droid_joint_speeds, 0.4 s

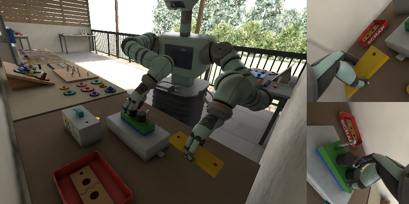R joints 103 8 -81 62 94 -118 112, 574 63 896, -8 -37 -93, 99 -10 -5, 47, tips 12 9 105, 20 69 105, 6 69 106. L joints 46 53 -12 90 78 -91 40, 617 341 888, 1 0 -100, -99 15 -1, 49, tips 14 -9 105, 20 -70 105, 5 -70 106. Torso joints 187. Base. Camera 947 408 1185, -74 -50 -44, -59 81 7

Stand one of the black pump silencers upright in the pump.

[0.09, 0.05, 0.05, 0.03, 0.12, -0.10, 0.02, 0.41, 0.000, 0.000, 0.000, 0.000, 0.000, 0.000, 0.000, 0.000, 0.000, 0.01, 0.01, 0.00, 0.01, 0.01, -0.01, 0.01, 0.57, -0.003, 0.000, 0.000, 0.000, 0.000, 0.000, 0.000, 0.000, 0.000, 0.000, 0.000, 0.000, 0.000]
